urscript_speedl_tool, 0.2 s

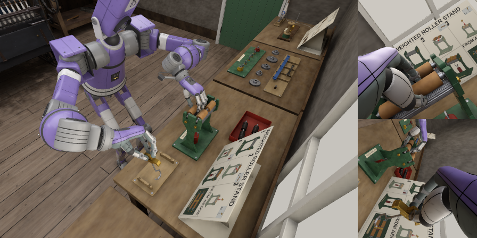R -81 519 333, 53 82 -22, 57 -15 81, 4, tips 15 36 125, 22 54 126, 4 56 125, -12 49 122. L 91 607 630, 21 94 -28, -72 34 60, 20, tips 15 -29 125, 21 -65 126, 4 -63 125, -13 -63 122. Base. Camera 835, 2 73 68, 100 -3 0

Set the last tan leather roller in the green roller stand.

speedl(in_tool([0.000, 0.000, 0.000, 0.00, 0.00, 0.00]), a=5) # right
rq_move(255) # right
set_thumb([0.000, 0.000, 0.000]) # right
set_index([0.000, 0.000, 0.000]) # right
set_middle([0.000, 0.000, 0.000]) # right
set_ring([0.000, 0.000, 0.000]) # right
speedl(in_tool([0.000, 0.000, 0.000, 0.00, 0.00, 0.00]), a=5) # left
rq_move(197) # left
set_thumb([0.000, 0.041, 0.010]) # left
set_index([0.001, -0.025, 0.005]) # left
set_middle([-0.001, -0.016, 0.006]) # left
set_ring([0.000, -0.010, 0.000]) # left
set_base([0.000, 0.000, 0.00])
